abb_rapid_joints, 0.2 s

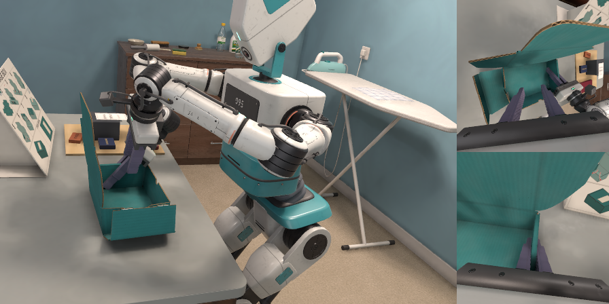R joints 98 22 -109 115 -130 80 -75, 521 -62 21, 64 -4 -76, -7 -100 0, 9. L joints 99 41 -78 82 115 -89 41, 515 135 182, -1 -48 -88, -7 -88 48, 45. Torso joints 197. Base. Camera 816 1096 625, -48 -80 -37, -88 46 14
T_ROB_R: MoveAbsJ [98.5,21.8,-108.7,114.7,-129.9,80.1,-74.5], vmax, fine, tool0;
T_ROB_R: g_MoveTo 9.2;
T_ROB_L: MoveAbsJ [98.7,41.4,-77.8,81.6,115.4,-89.4,40.7], vmax, fine, tool0;
T_ROB_L: g_MoveTo 44.9;
Set_torso [196.5];
Set_base [0.0,0.0,0.0];

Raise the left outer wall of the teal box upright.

T_ROB_R: MoveAbsJ [98.4,21.6,-108.8,114.4,-129.8,80.1,-74.6], vmax, fine, tool0;
T_ROB_R: g_MoveTo 6.3;
T_ROB_L: MoveAbsJ [96.4,47.7,-76.0,78.9,119.0,-91.2,33.0], vmax, fine, tool0;
T_ROB_L: g_MoveTo 75.7;
